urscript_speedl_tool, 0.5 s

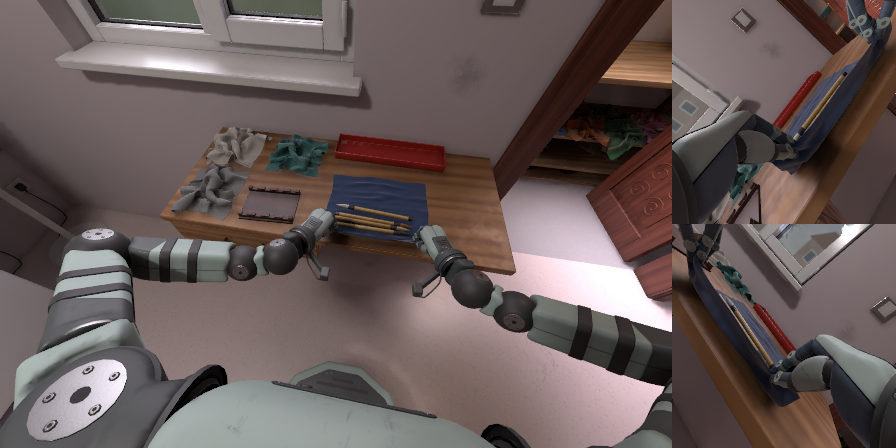R 206 562 338, -10 87 48, -14 -49 86, 0, tips 11 36 105, 17 43 106, 3 42 106, -10 37 101. L -12 560 377, 25 87 42, -43 49 -76, 0, tips 13 -38 105, 20 -44 106, 5 -41 107, -10 -39 102. Base. Head 10 55. Camera 1408, 0 82 57, 100 0 0

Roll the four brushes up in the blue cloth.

speedl(in_tool([-0.009, 0.027, 0.008, 0.47, -0.06, 0.14]), a=5) # right
rq_move(254) # right
set_thumb([0.001, 0.008, -0.004]) # right
set_index([0.000, -0.004, -0.002]) # right
set_middle([-0.001, -0.002, 0.000]) # right
set_ring([0.002, 0.000, 0.000]) # right
speedl(in_tool([-0.013, -0.028, 0.006, -0.47, -0.08, -0.15]), a=5) # left
rq_move(255) # left
set_thumb([0.001, -0.012, -0.006]) # left
set_index([-0.002, 0.009, -0.005]) # left
set_middle([0.000, 0.003, -0.003]) # left
set_ring([0.000, 0.000, 0.000]) # left
set_base([0.000, 0.000, 0.000])
set_head([0.00, 0.00])
